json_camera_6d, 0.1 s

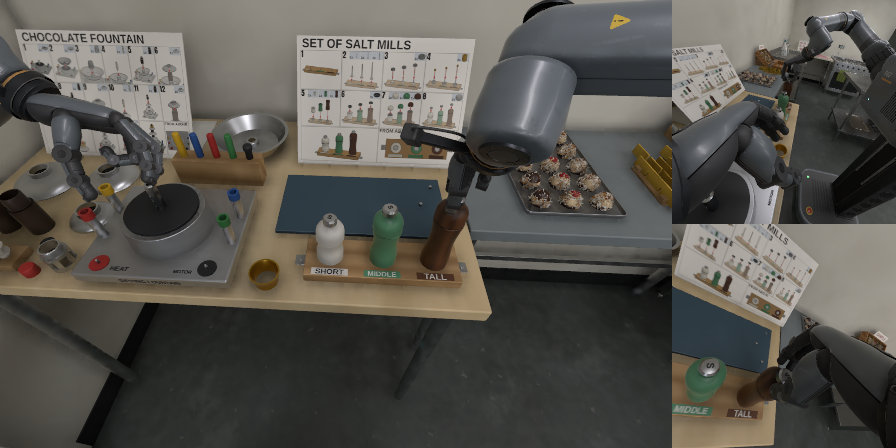R 186 -44 496, 0 66 75, 39 -69 61, 31, tips 17 23 124, 26 71 125, 6 70 125, -13 41 66. L -293 -58 428, 32 94 10, -90 33 -28, 56, tips 16 -10 124, 27 -83 125, 6 -83 124, -13 -40 67. Base. Head 0 49. Camera 1396, 0 -66 -75
{"right": {"position": [0.186, -0.044, 0.496], "rotation": [-0.922, -0.290, 0.256, 0.387, -0.693, 0.608], "gripper": 0.031, "thumb": [0.017, 0.023, 0.124], "index": [0.026, 0.071, 0.125], "middle": [0.006, 0.070, 0.125], "ring": [-0.013, 0.041, 0.066]}, "left": {"position": [-0.293, -0.058, 0.428], "rotation": [0.301, -0.002, -0.954, -0.900, 0.332, -0.285], "gripper": 0.056, "thumb": [0.016, -0.010, 0.124], "index": [0.027, -0.083, 0.125], "middle": [0.006, -0.083, 0.124], "ring": [-0.013, -0.040, 0.067]}, "base": [0.000, 0.000, 0.000], "head": [-0.002, 0.849]}

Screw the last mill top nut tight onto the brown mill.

{"right": {"position": [0.187, -0.043, 0.495], "rotation": [-0.999, 0.024, -0.032, -0.039, -0.750, 0.660], "gripper": 0.031, "thumb": [0.017, 0.023, 0.124], "index": [0.026, 0.071, 0.125], "middle": [0.006, 0.070, 0.125], "ring": [-0.013, 0.041, 0.066]}, "left": {"position": [-0.293, -0.058, 0.428], "rotation": [0.301, -0.002, -0.953, -0.900, 0.331, -0.285], "gripper": 0.056, "thumb": [0.017, -0.010, 0.124], "index": [0.027, -0.083, 0.125], "middle": [0.006, -0.083, 0.124], "ring": [-0.013, -0.040, 0.067]}, "base": [0.000, 0.000, 0.000], "head": [-0.002, 0.850]}
